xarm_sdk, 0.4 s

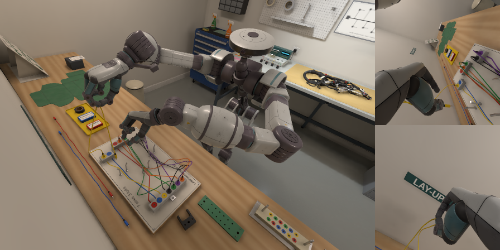R 975 -108 409, 42 0 -91, 91 -1 42, 0, tips 23 50 134, 28 64 136, 9 56 78. L 911 -70 233, 62 -10 -78, 0 99 -13, 10, tips 22 -36 153, 23 -80 155, 9 -54 93. Base. Camera 1136 402 777, -59 -45 -67, -68 73 11
right.set_servo_cartesian([974.6, -107.9, 408.8, 155.1, -0.1, 89.5])
right.set_gripper_position(0)
right.move_thumb(23.4, 50.2, 133.9)
right.move_index(28.2, 64.4, 135.6)
right.move_middle(8.8, 56.0, 78.5)
left.set_servo_cartesian([911.3, -70.1, 233.0, -170.6, 37.6, -174.3])
left.set_gripper_position(73)
left.move_thumb(21.6, -36.3, 152.9)
left.move_index(23.4, -79.7, 155.2)
left.move_middle(8.9, -54.0, 92.8)
base.move(0.0, 0.0, 0.0)

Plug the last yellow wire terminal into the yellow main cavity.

right.set_servo_cartesian([974.4, -108.1, 408.7, 155.1, -0.1, 89.5])
right.set_gripper_position(3)
right.move_thumb(28.1, 72.5, 119.7)
right.move_index(32.1, 44.2, 121.3)
right.move_middle(8.8, 56.0, 78.4)
left.set_servo_cartesian([944.7, -71.7, 198.3, -170.6, 37.6, -174.3])
left.set_gripper_position(74)
left.move_thumb(22.0, -35.6, 153.1)
left.move_index(23.4, -79.6, 155.2)
left.move_middle(8.8, -54.2, 92.4)
base.move(-0.1, 0.1, 0.0)
